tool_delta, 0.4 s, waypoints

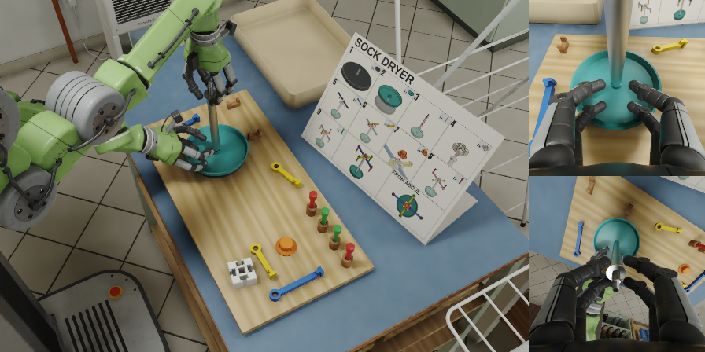R -115 868 885, 0 100 0, 82 0 -57, 18, tips 18 -17 146, 18 17 147, -18 17 146, -18 -17 147. L -149 1043 867, 69 63 36, 47 0 -88, 31, tips 19 24 147, 18 -24 147, -18 -24 147, -18 24 147. Base. Camera 1108, 0 80 60, 100 0 0

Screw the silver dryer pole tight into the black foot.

R500500501500500462501t500499500i500500500m500500500r500500500 L493498505500499500499t500499500i500500500m500496502r500501500 B500500500
